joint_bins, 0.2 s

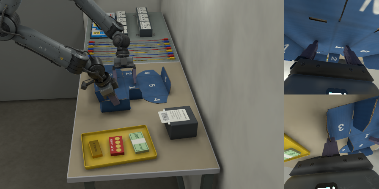R joints -29 2 0 91 -13 -39 8, 278 -211 60, 37 15 -92, -6 99 14, 2. L joints 5 -2 -7 43 -45 -32 -50, 333 9 21, 3 -63 -78, 100 4 0, 84. Torso joints 700. Base. Camera 254 -1438 913, 9 83 -56, 99 -11 0

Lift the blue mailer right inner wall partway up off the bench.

124 127 126 138 132 122 127 1 128 128 128 128 128 128 128 230 128 128 128 128
